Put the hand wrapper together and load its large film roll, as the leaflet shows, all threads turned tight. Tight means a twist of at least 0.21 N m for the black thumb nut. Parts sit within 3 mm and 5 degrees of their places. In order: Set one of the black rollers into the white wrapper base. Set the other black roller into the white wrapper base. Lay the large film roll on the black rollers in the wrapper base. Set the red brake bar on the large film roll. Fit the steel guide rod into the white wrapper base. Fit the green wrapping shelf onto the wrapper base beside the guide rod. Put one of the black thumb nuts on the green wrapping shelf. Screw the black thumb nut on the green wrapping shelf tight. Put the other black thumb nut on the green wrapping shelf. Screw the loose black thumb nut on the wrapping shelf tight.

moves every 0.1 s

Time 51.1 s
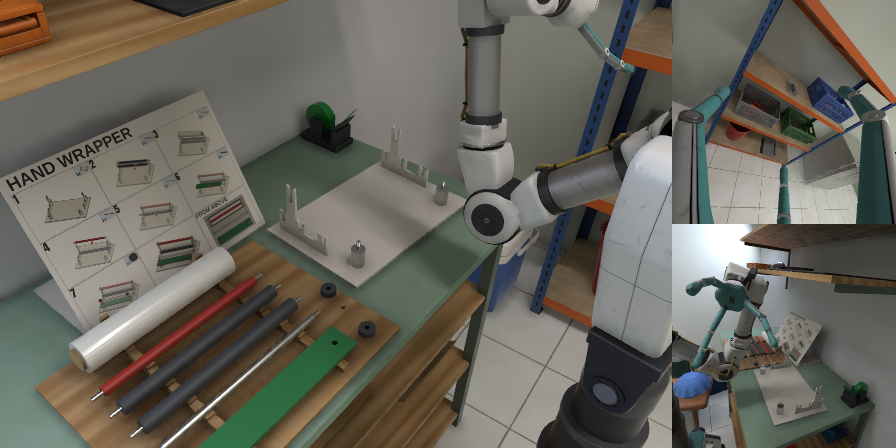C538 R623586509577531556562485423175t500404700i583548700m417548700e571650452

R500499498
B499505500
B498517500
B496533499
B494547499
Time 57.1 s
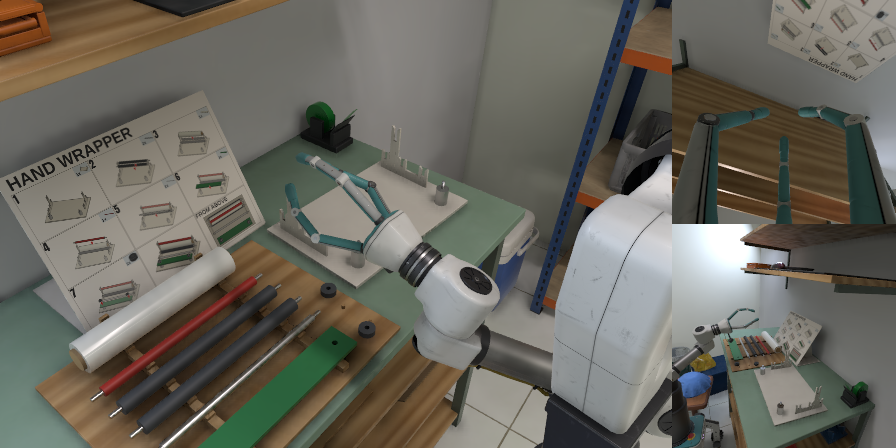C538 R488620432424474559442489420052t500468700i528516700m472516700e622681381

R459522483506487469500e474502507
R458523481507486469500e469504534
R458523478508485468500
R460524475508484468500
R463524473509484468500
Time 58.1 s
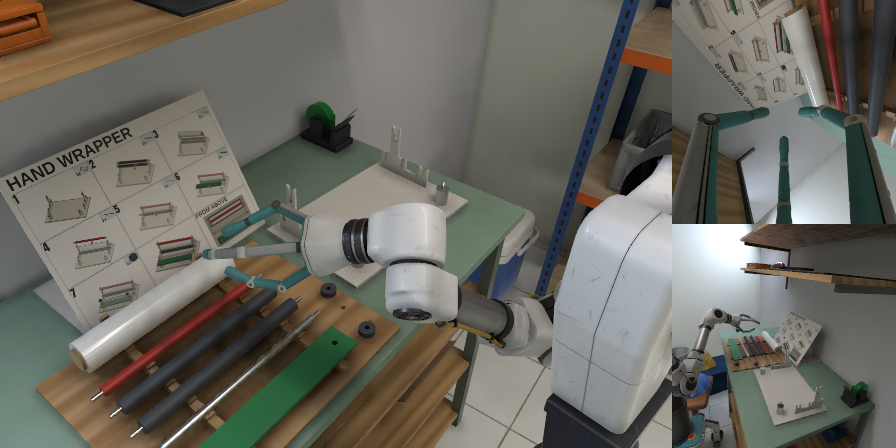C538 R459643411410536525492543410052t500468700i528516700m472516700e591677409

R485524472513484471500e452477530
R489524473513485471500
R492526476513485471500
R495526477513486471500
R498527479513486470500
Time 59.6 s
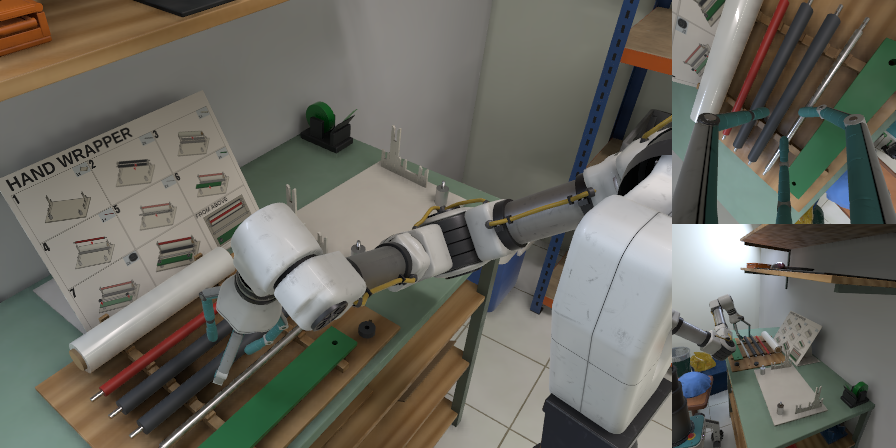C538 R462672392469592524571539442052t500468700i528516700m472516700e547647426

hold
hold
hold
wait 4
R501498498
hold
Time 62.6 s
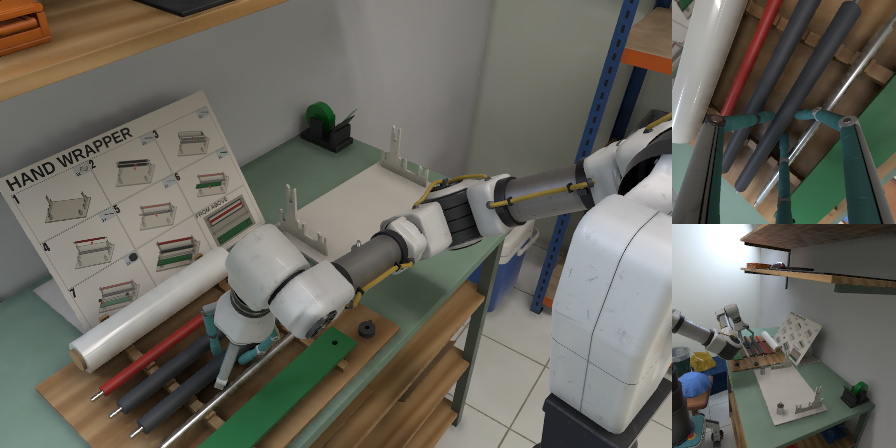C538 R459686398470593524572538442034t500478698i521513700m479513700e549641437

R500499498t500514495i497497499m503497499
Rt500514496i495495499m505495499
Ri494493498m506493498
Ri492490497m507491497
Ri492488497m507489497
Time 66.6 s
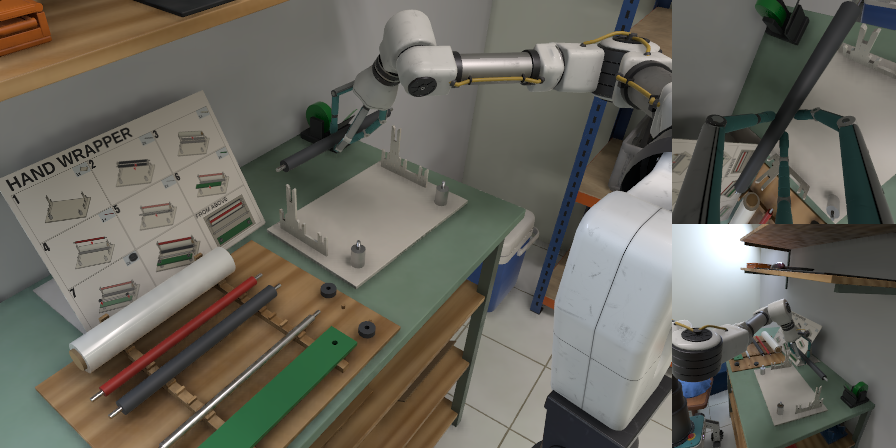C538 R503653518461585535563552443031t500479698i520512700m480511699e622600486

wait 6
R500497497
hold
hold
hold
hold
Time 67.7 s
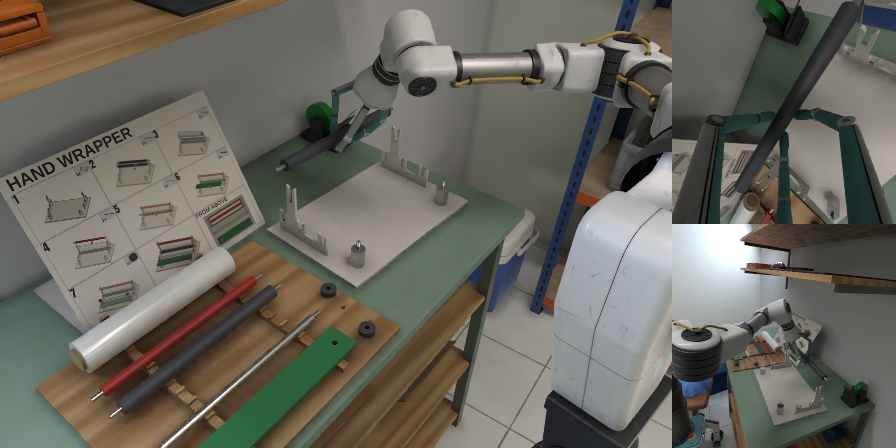C538 R503653518461585535563552443031t500479698i520512700m480511699e622600486

R500505499
R500513499
R500524499500501500500
R500532498
R500540498
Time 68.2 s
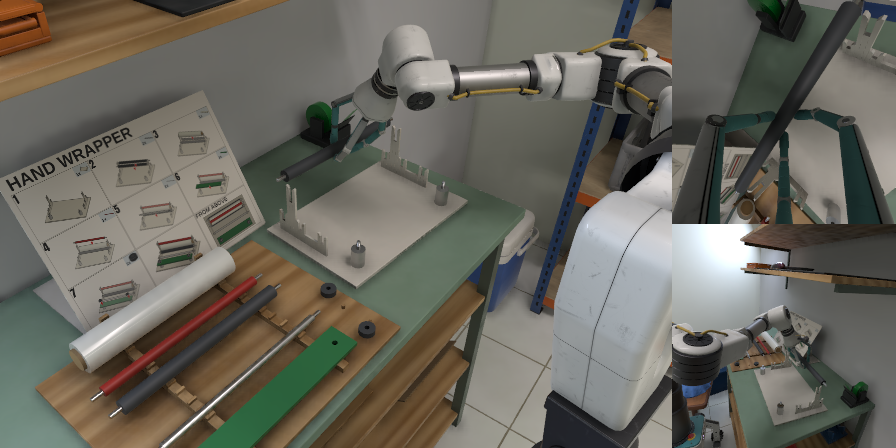C538 R503661518461585535563552442031t500479698i520511700m480511699e622603486

R500545498
R500544498
R500539498
R500532498
R500525498
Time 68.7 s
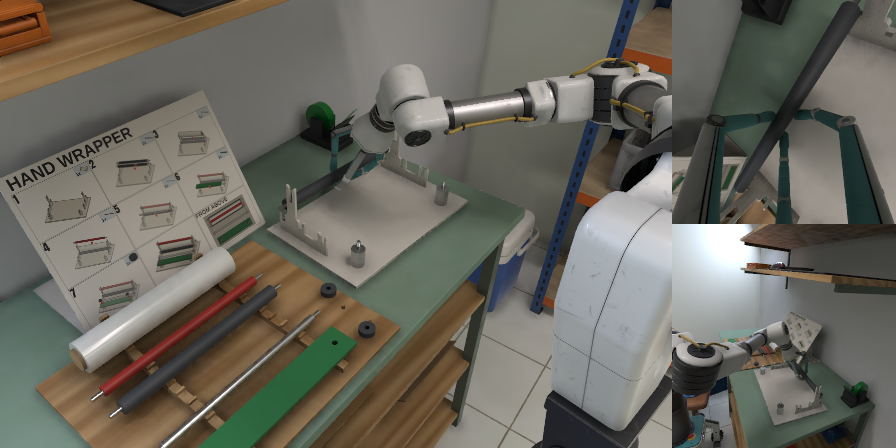C538 R503678518462585535563552442031t500479698i520512700m480511699e622610484

R500520498
R500517498e500504499
R500512499
R500507499
hold
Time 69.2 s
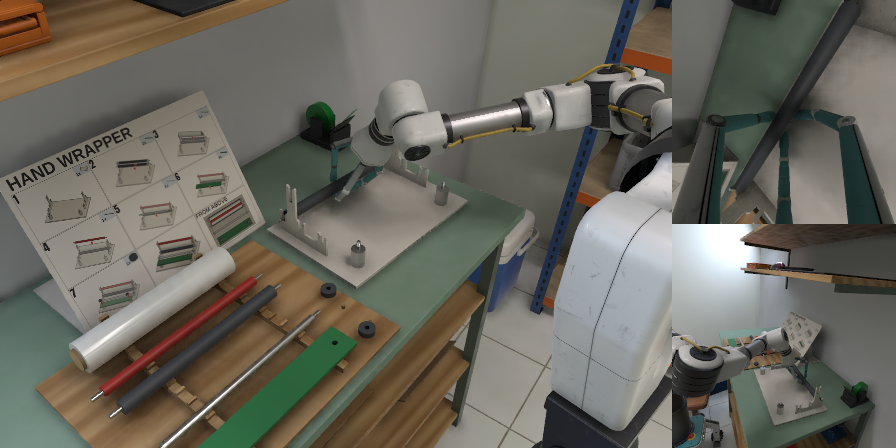C538 R503684518461585535563552442031t500479698i520512700m480512699e621613483

hold
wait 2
Rt500507498i499500500m500499500
R500499499500500499500t500501500i500500501m500500501
R500499499499500499500t500499500i501500500m499500500
R500498498t500498500i501499499m499499499
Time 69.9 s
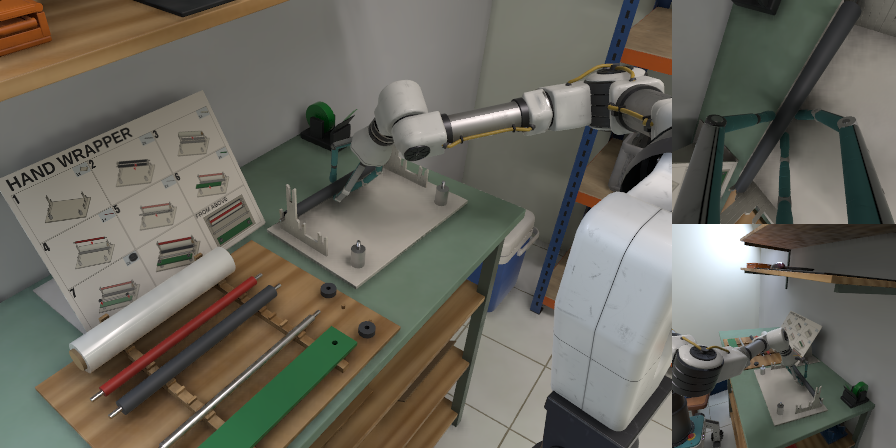C538 R503684518462585535563552442034t500478699i520513701m480513700e621613483

R502493496499500499500t500498500i502500499m498500499
R505486493t500498500i503501500m497501500
R509477488t500491500i508504500m491504500
R511470481
R508466470t500493501m495503500
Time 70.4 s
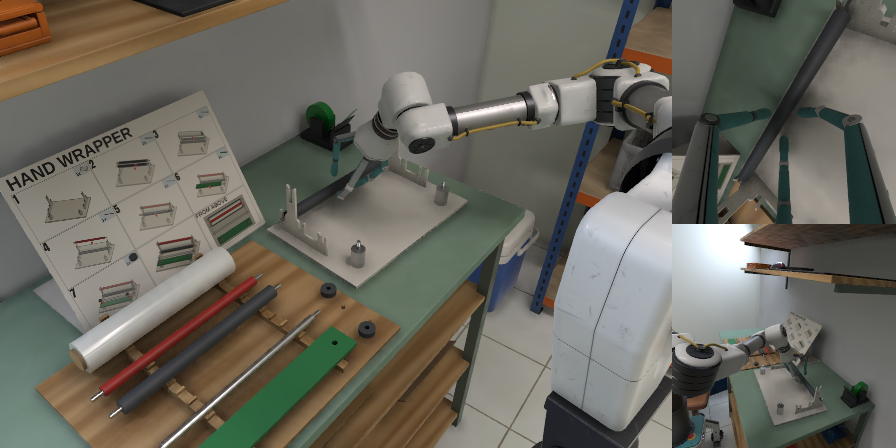C538 R505679515462586534564551442051t500469699i527516700m472516699e623610484

R502466458500499500500
R492474447
R482484440
R475492436500499500500
R471496434
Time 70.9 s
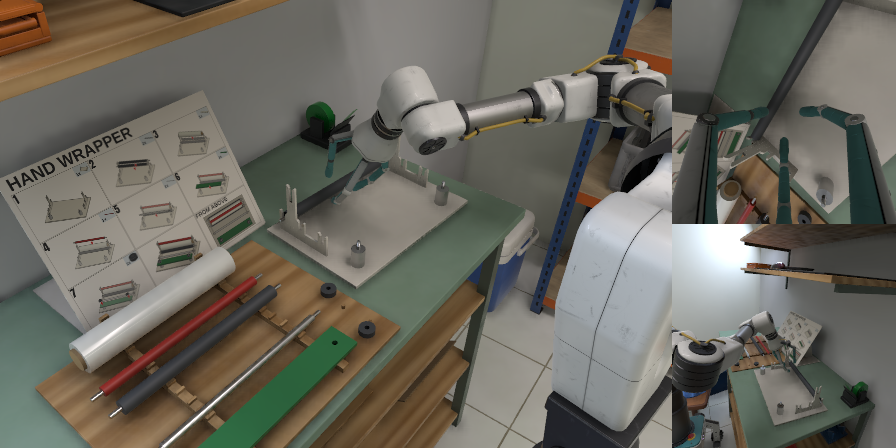C538 R502670495462586534564551443055t500466700i529517700m471517699e619610484

R470498434500499500500
R470499434500499500500
R470499434
R470499434500499500500
R470499434500498500500
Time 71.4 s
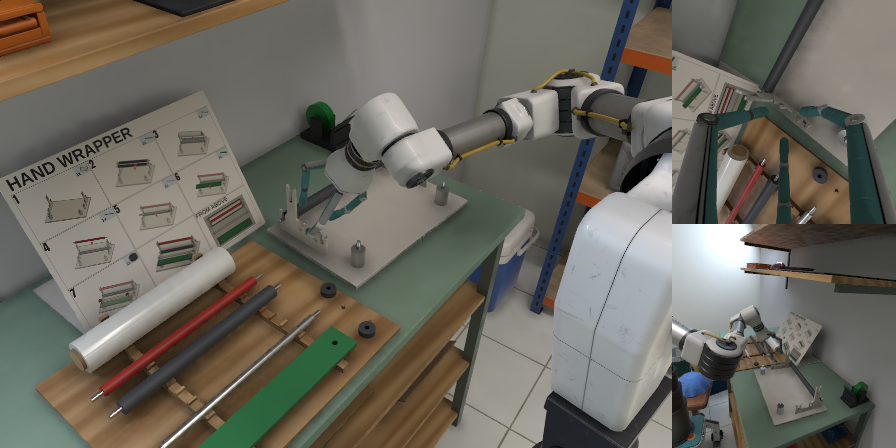C538 R490670469461586534565551443055t500466700i529517700m471517699e600615482

R470499434
R470499434
R470499434500499500500
R470499434
R470499434501499500500
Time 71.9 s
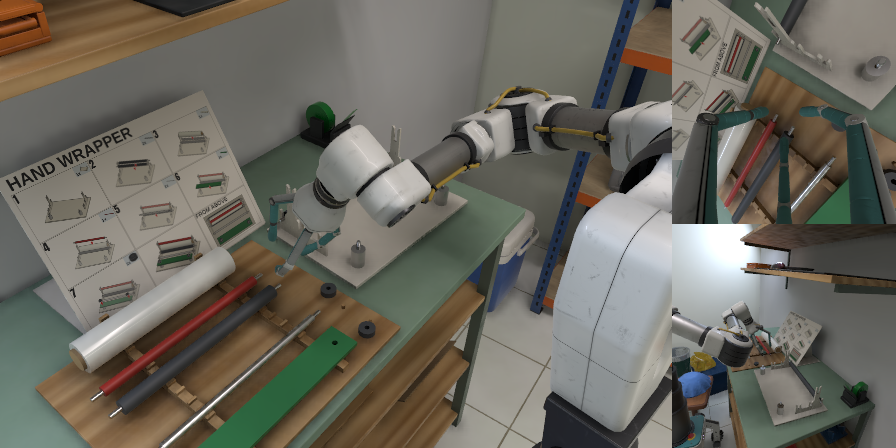C538 R478670443461586533566551445055t500466700i529517700m471517699e577620474

R470499434
R470499434
R470499434500499501500
R470499435500498501500
R472499438
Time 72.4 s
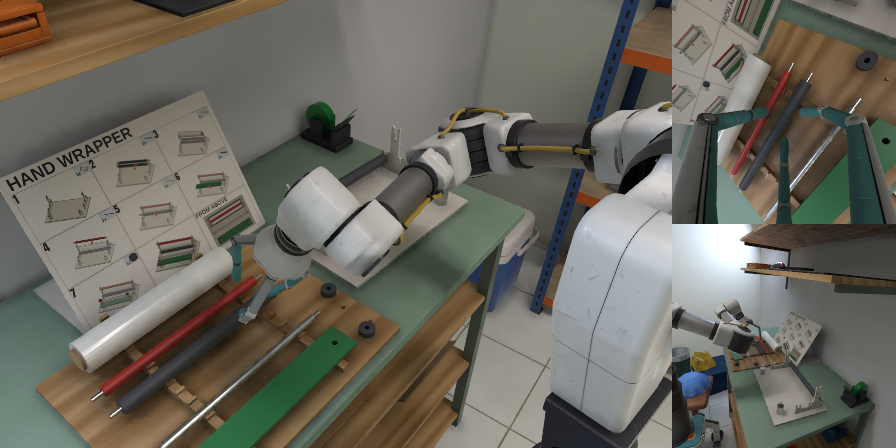C538 R466670417460586533566552446055t500466700i529517700m471517699e555622459

R474500443
R477506457
R480511472500499500500
R486512486
R492508494
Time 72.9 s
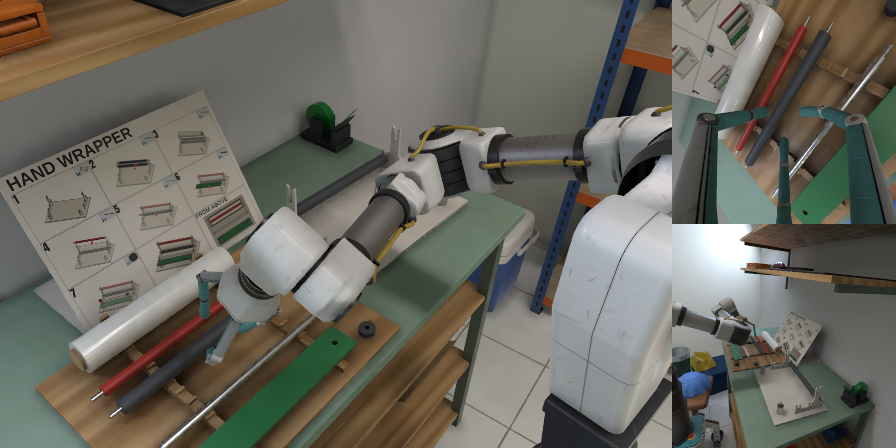C538 R456672401460586533567552447055t500466700i529517700m471517699e544623447

hold
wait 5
R500500500
hold
hold
hold
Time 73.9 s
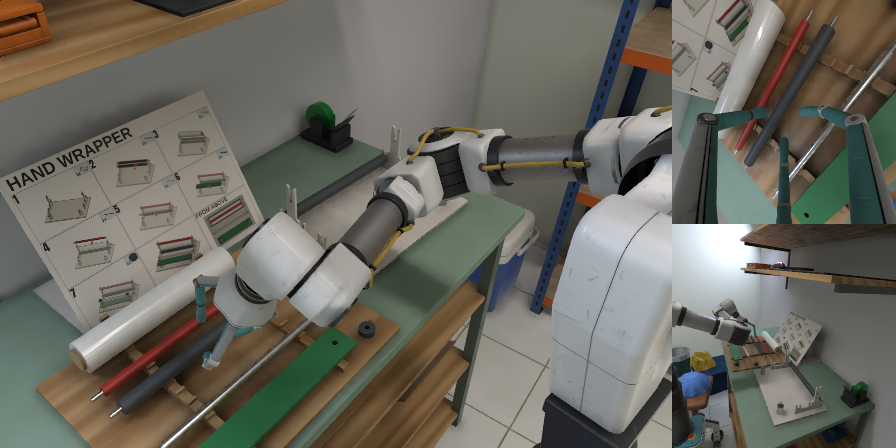C538 R455674401460586532567552447055t500466700i529517700m471517699e543624447

R496507502t500501500i499499500
R492516506m501499500
R488523509
R486526511
R487524510
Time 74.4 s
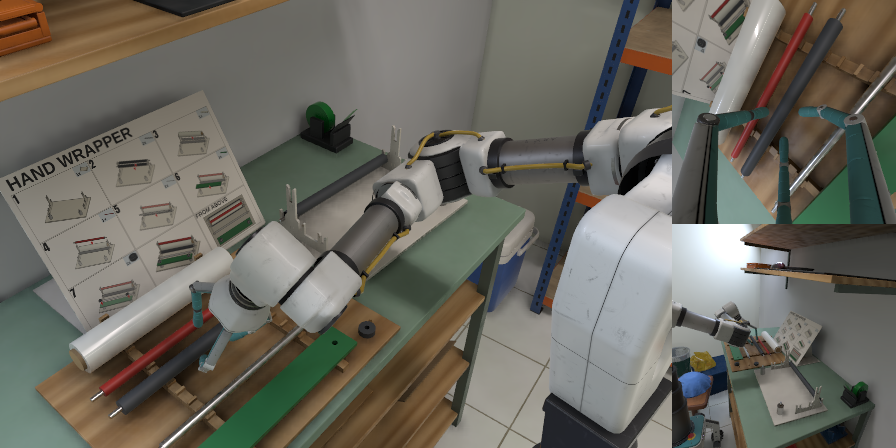C538 R452680404460586533567552447053t500467700i528516700m472516699e544625446

R489521508
R493514505
R495508502
hold
hold
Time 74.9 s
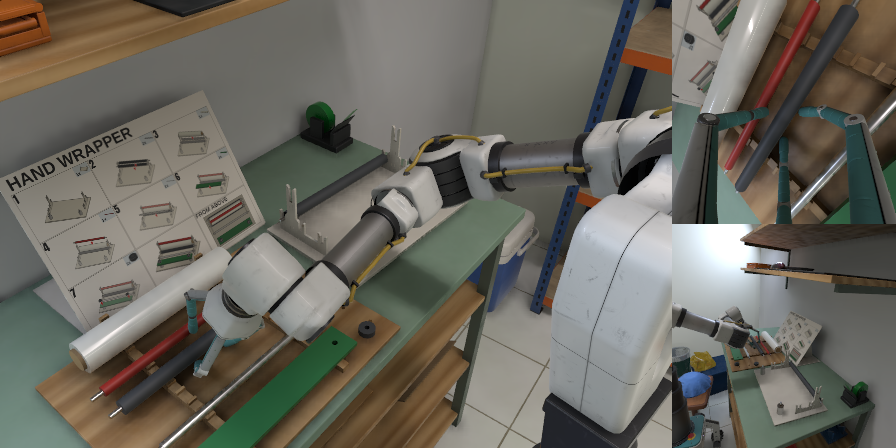C538 R449686407460586533567552447053t500467700i528516700m472516699e545627446

R500500499
hold
hold
Rt500505502i491495500m508495500
Rt500515497
Rt500515497m507496500
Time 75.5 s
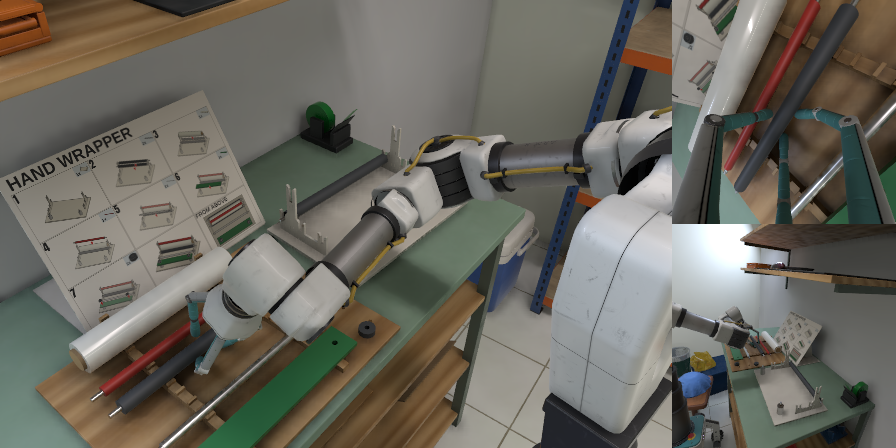C538 R449686407460586532567552447035t500477699i521513700m478513700e545627446

Rt500515496i496498500
Rt500514496i496496499m505497500
Rt500514495i495494498m506495499
Rt500513496i494491498m508492499
Ri493489496m509490497
Ri493487496m508488496
Ri493486496m507487496
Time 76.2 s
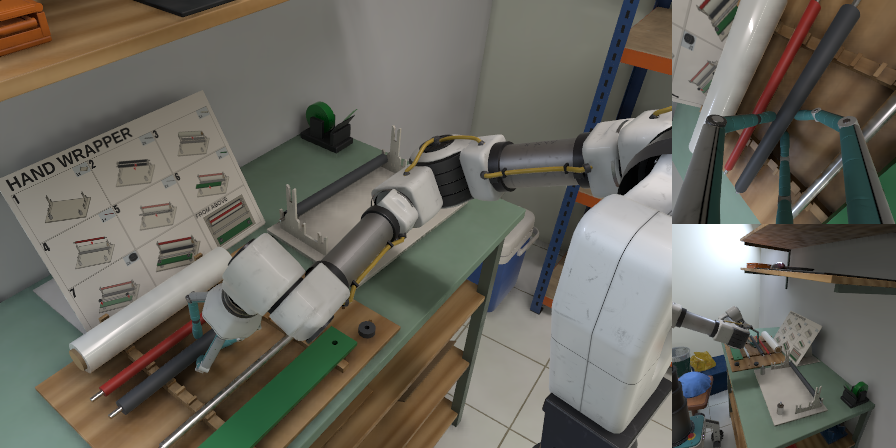C538 R449686407460585532567552447031t500480698i520512700m481512700e545627446

hold
hold
R500492499
R500483499
R500470499
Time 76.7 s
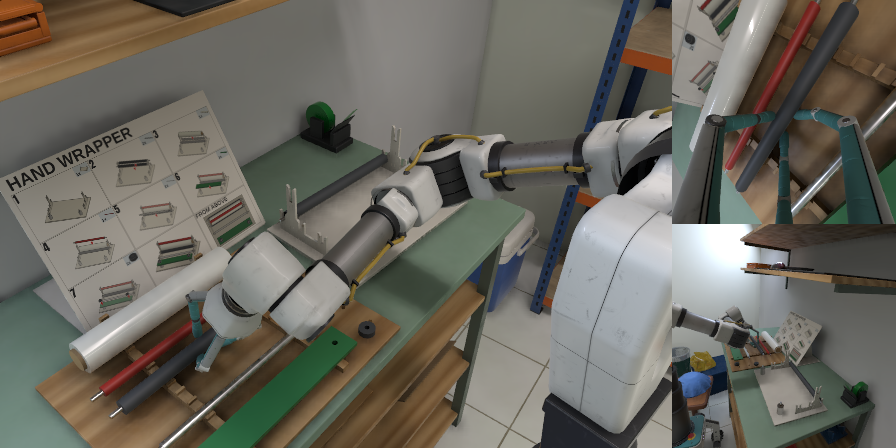C538 R449685407460586532567552447031t500479698i520511699m481512700e545626446

R501460501i499500500m500499499
R504449505500501500500i498499500
R508442512m500497499
R515441522i497491499m501491498
R521445533i496486498m503487498
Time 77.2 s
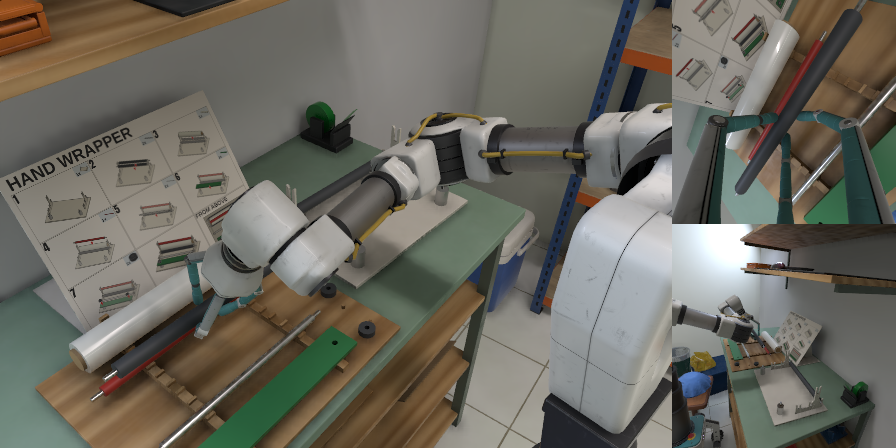C538 R451666410460586533566552446033t500483697i520517700m479516700e544618451

R528456544500501500500i494485497m505485497
R533467552
R537480557
R538488560500501499500
R539495561
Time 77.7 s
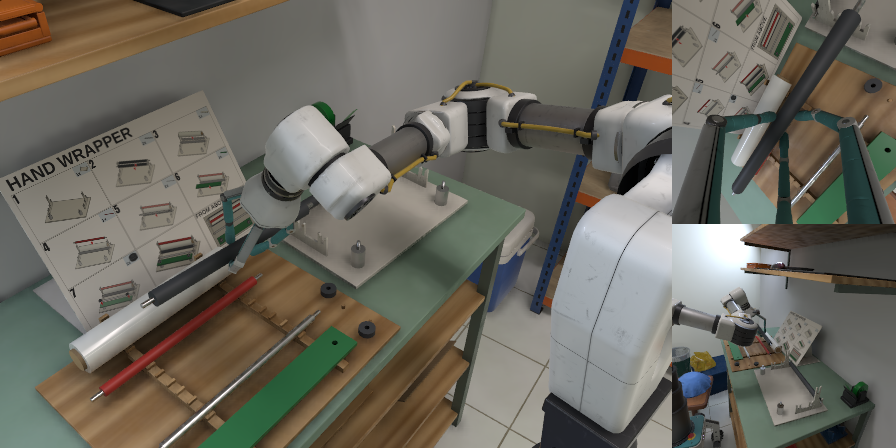C538 R464654431460586533566552445032t500480698i519513700m479512700e559613467

R538497561500502499500
R539499560
R539498560
R538498561501501500500
R538498561501501500500
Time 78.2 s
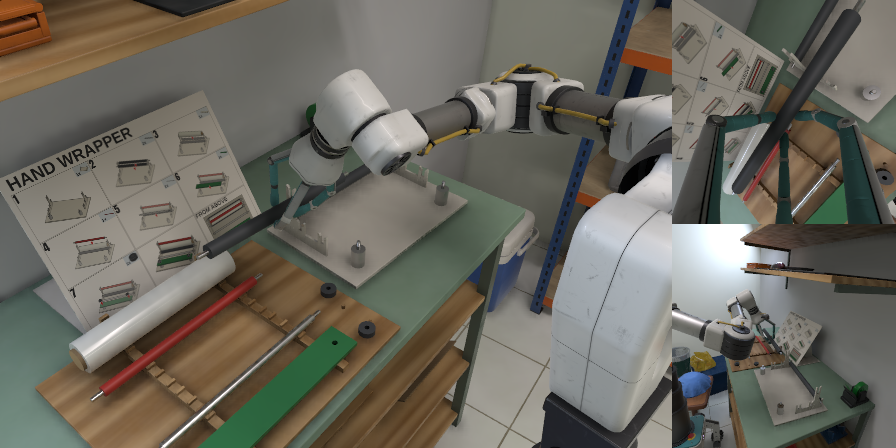C538 R479653456461586533565551444032t500480698i519513700m479512700e583611479

R538498561501502500500
R539498560
R539498560
R539498561500501499500
R538498561
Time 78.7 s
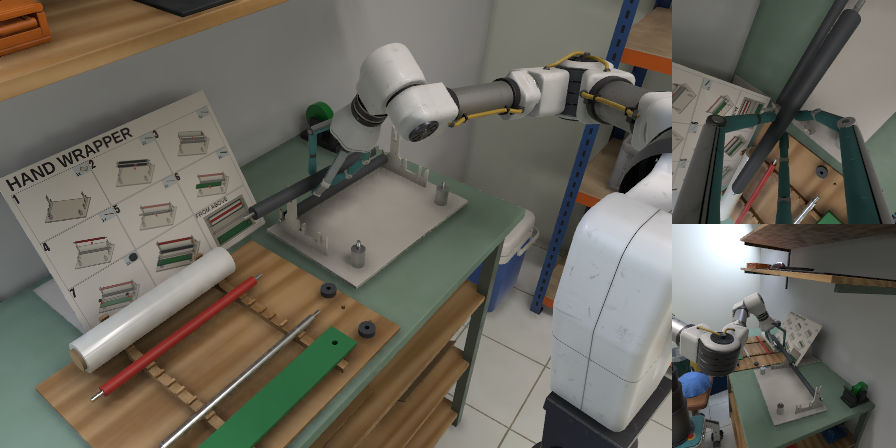C538 R495653482462586534565551443032t500480698i519513700m479512700e607608485

R538499560500501500500
R536498556
R533498551501501500500
R528497543
R522498534
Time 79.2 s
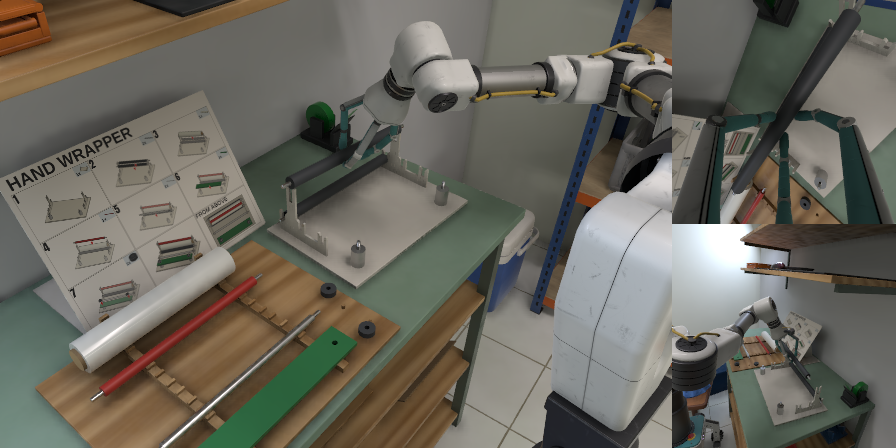C538 R508653504462586534564551443032t500480698i519513700m479512700e626604485

R514498522500501500500
R508498512
hold
hold
hold
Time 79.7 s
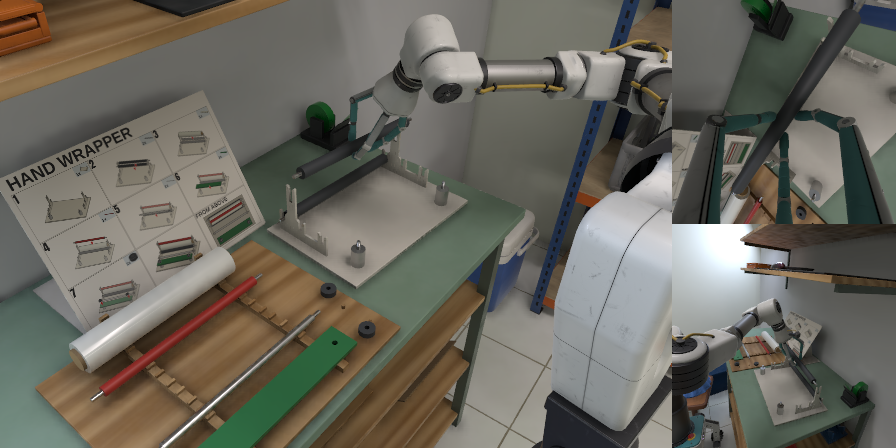C538 R512653511463586534564551442032t500480698i519513700m479512700e630603485

hold
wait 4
R499502497502499499500
R499507496503498498500
R499519496
R499529497
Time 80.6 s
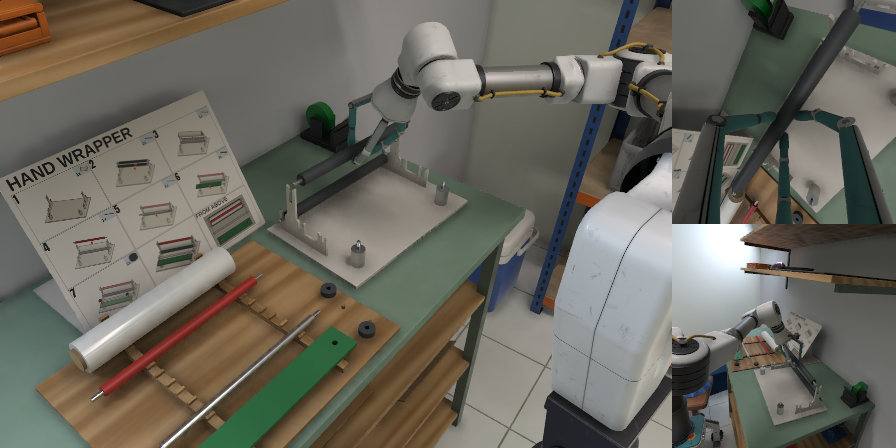C538 R512657510463586536565551444032t500480698i519513700m479512700e629604484

R500540498501499499500
R500545499
R501545499
R500541498
R500533498
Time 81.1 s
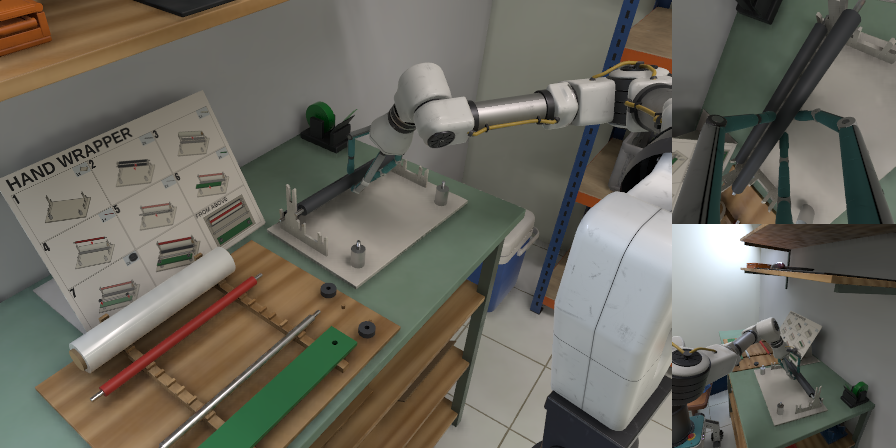C538 R512675510464586536566551445032t500480698i519513700m479512700e629611483

R500527498
R500521498
R500517499
R500512498
R500507498
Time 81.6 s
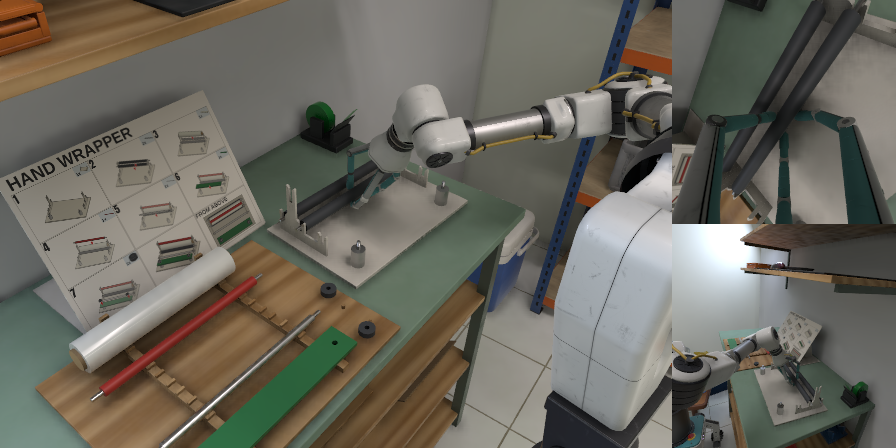C538 R512683510464586536566551445032t500480698i519513700m479512700e629615481

hold
hold
R500499499
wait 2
R501498499
hold
R502498500
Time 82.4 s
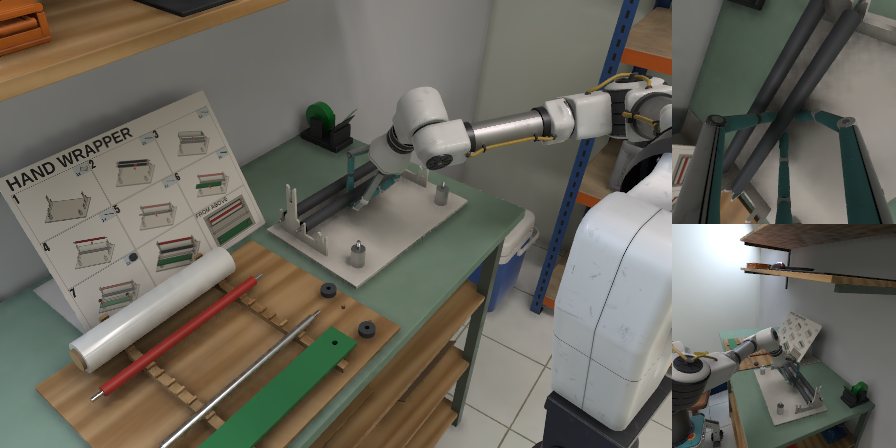C538 R512684510464586536566551445032t500480698i519513700m479512700e629616481

R501498499
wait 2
R500499499t500510497i500498499m501499500
R500499498501500501500t500503499i500499500m501500500
Rt500499500i501500500m499500500
R501499497501500502500t500498500i501499500
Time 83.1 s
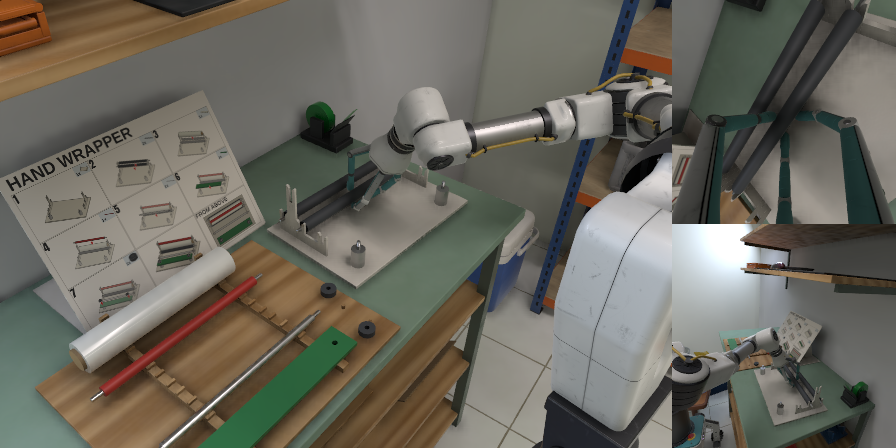C538 R512684510463586536566552445034t500479698i520515700m479514700e630616481

R503493496t500498500i502500500m498500500
R506486493t500498500m497500500
R509475488t500494501i507503500m494502500
R511467482t500488501i510504500m491505500
R507460473t500483501i514506499m488507500
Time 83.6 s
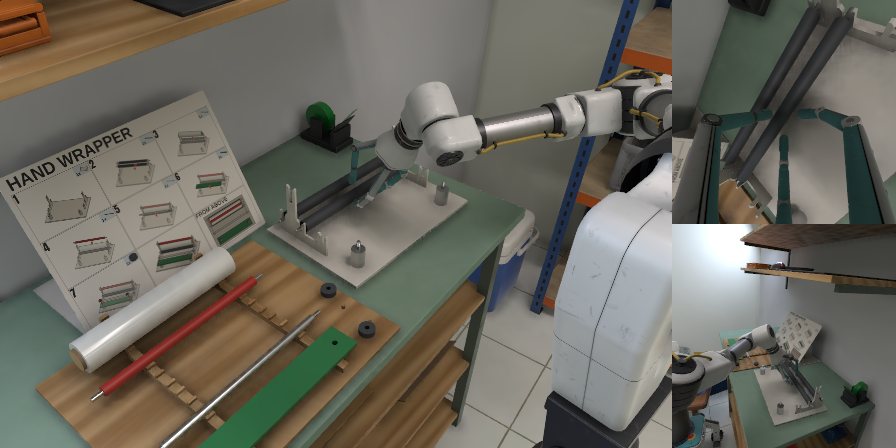C538 R515678508462585537565553445048t500471699i526517700m473516700e633614481

R501456464t500482500i514506499m486508499
R488461455t500482500i515507499m485508499
R476469448500499500500t500489500i510505500m490506500
R463481445m495503500
R456490445
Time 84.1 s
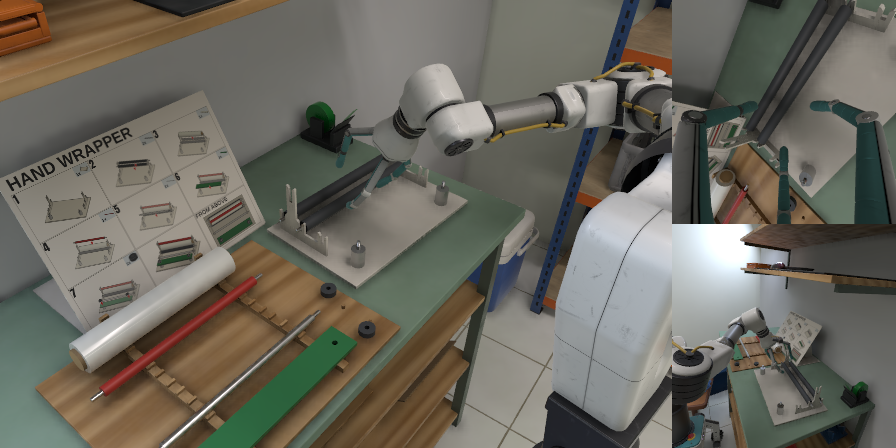C538 R510664491461585537565553446091t500448699i545526700m455526700e626612483

R452495446
R451497447500499501500
R450498447
R450498446
R450499446
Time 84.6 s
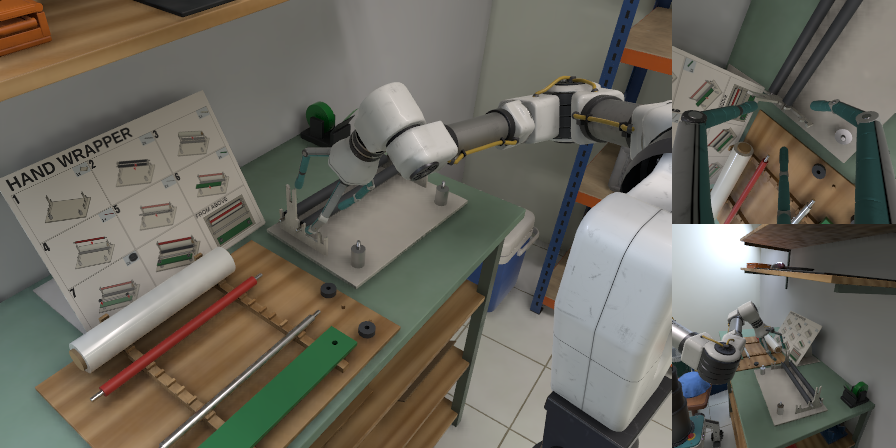C538 R490663470460584536565554446091t500448699i545526700m455526699e600618481

R450498446500499501500
R450499446
R450499446
R450499447
R450498447499499501500
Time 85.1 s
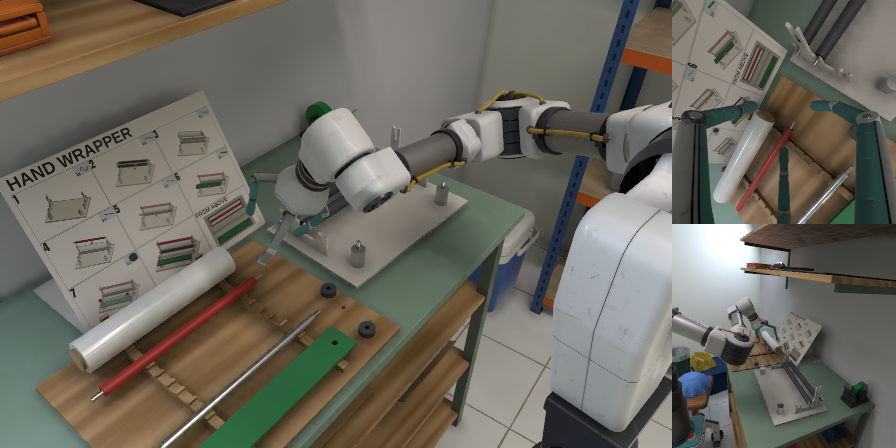C538 R470663449460584536565554447091t500448699i545526700m455526699e573621472

R451498447
R451498446
R450499446500499501500
R450499447
R452502451500499502500
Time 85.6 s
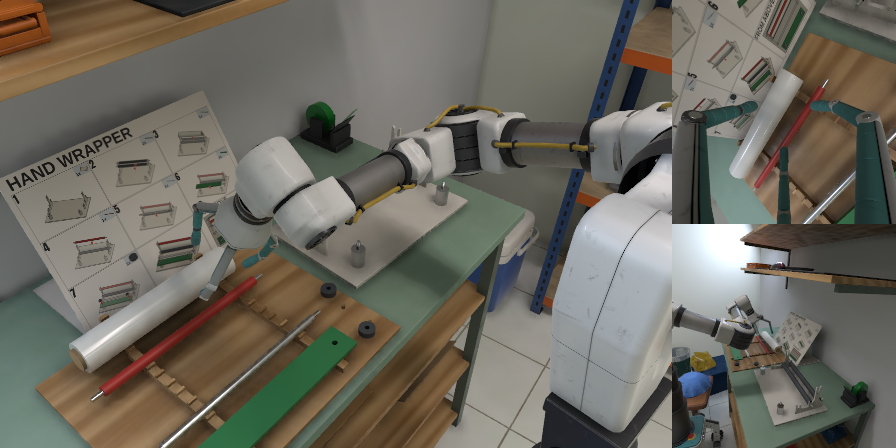C538 R450663428459584535566554447091t500448699i545526700m455526699e550620456

R456506459
R463514474
R472519488
R482518497
R491511500
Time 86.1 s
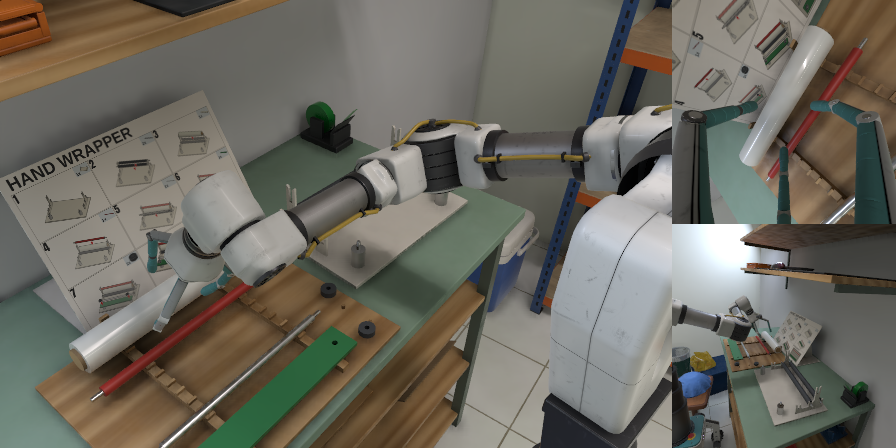C538 R435669418458584534565554447091t500448699i545526700m455526699e540620445

hold
hold
R500500499
hold
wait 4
R501499500
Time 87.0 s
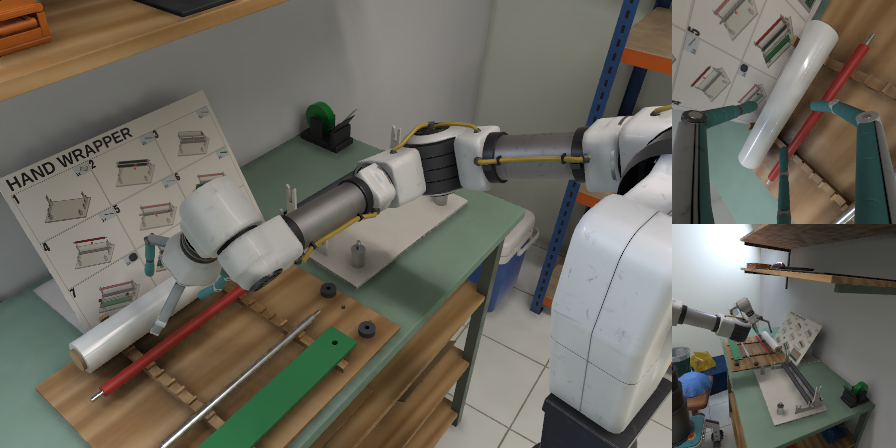C538 R434670418457584534565555447091t500448699i545526700m455526699e540620444

hold
hold
hold
hold
R496508502
R491516506
